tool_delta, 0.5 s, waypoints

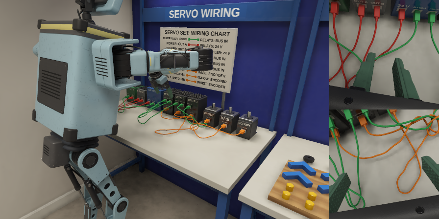R 5 349 1231, 35 89 30, 65 0 -76, 110. L -246 381 1493, 36 87 33, 66 1 -75, 28. Base. Camera 566, 1 34 94, 100 -2 0

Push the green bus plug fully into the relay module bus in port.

R500500500500500500500 L499505498500500500540
